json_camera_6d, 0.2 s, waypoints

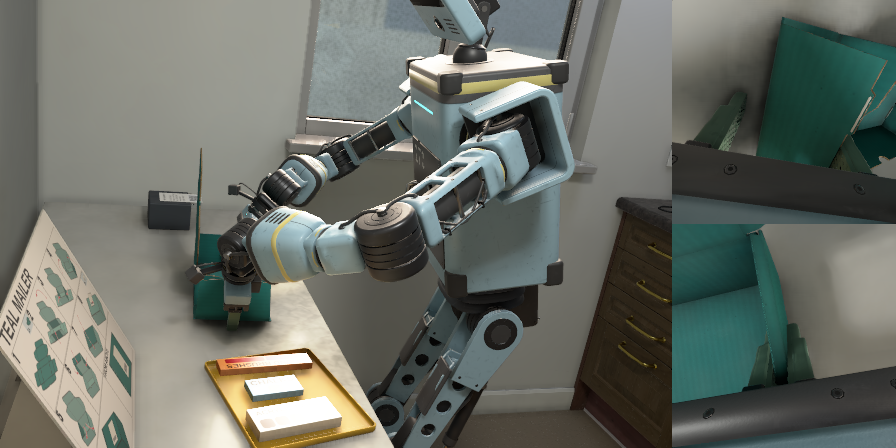R -267 69 1621, -66 74 13, -19 -33 92, 8. L -209 170 1344, -21 65 73, -10 -75 65, 72. Base. Camera 636, 13 -94 -31
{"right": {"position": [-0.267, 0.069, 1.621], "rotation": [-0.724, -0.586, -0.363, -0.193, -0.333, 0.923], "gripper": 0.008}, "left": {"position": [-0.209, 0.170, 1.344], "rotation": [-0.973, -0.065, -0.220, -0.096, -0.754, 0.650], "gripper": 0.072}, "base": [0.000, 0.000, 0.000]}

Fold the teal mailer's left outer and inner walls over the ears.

{"right": {"position": [-0.269, 0.074, 1.622], "rotation": [-0.729, -0.583, -0.359, -0.193, -0.328, 0.925], "gripper": 0.000}, "left": {"position": [-0.211, 0.163, 1.359], "rotation": [-0.958, -0.107, -0.266, -0.091, -0.765, 0.638], "gripper": 0.072}, "base": [0.000, 0.000, 0.000]}
